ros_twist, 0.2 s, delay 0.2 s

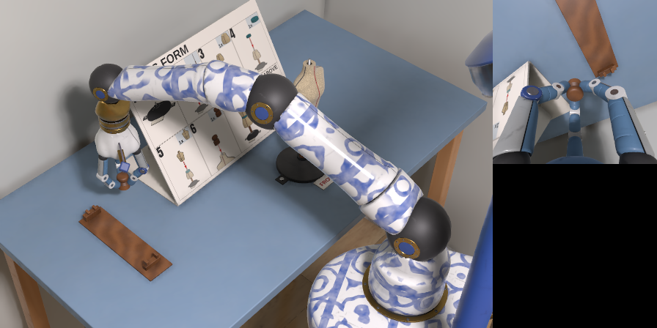R 673 -38 93, 0 0 -100, 99 12 0, 16, tips 0 -17 145, 15 8 146, -13 7 146. Base. Camera 7 972 1288, 26 -67 -70, -93 -36 0

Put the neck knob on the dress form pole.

twist: {linear: {x: -0.144, y: -0.035, z: 0.207}, angular: {x: 0.03, y: -0.01, z: 0.83}}
gripper: {position: 0.001}
thumb: {thumb_x: 0.000, thumb_y: 0.000, thumb_z: 0.000}
index: {index_x: 0.000, index_y: 0.000, index_z: 0.000}
middle: {middle_x: 0.000, middle_y: 0.000, middle_z: 0.000}
cmd_vel: {linear: {x: 0.000, y: 0.000}, angular: {z: 0.00}}
